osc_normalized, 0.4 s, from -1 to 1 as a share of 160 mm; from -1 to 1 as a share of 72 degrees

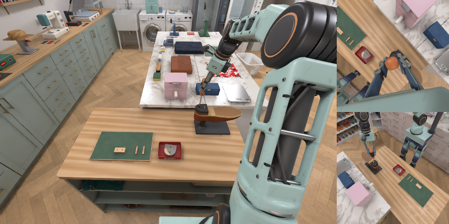R 636 -36 335, 20 20 -96, 87 -49 7, 31. Base. Camera 0 136 765, 72 1 -69, 2 -100 0

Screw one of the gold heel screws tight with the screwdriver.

[-0.012, 0.024, -0.003, 0.035, -0.006, -0.666, 1.00, 0.000, 0.000, 0.000]
